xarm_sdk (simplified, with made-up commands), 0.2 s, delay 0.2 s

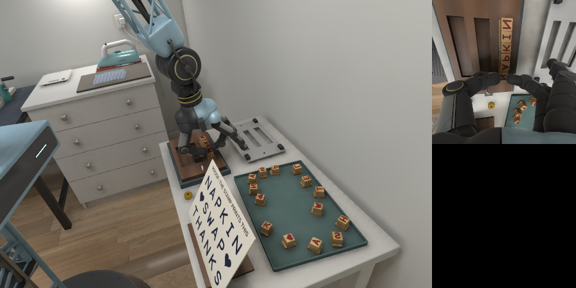R 568 228 49, 14 9 -99, 97 21 15, 10, tips 0 -19 158, 30 95 176, 0 15 160, -30 95 177. Base. Camera 583 -401 502, 1 82 -57, 99 -9 -12
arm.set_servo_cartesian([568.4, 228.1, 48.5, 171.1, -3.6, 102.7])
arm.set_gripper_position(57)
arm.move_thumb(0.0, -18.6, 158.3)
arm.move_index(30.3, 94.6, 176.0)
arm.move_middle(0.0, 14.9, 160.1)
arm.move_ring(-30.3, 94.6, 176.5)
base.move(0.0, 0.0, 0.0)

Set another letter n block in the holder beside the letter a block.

arm.set_servo_cartesian([570.9, 229.9, 40.4, 177.9, -0.4, 102.4])
arm.set_gripper_position(0)
arm.move_thumb(0.0, -10.8, 154.1)
arm.move_index(30.3, 95.0, 175.9)
arm.move_middle(0.0, 3.9, 154.3)
arm.move_ring(-30.3, 94.2, 176.7)
base.move(-0.1, 0.0, 0.0)
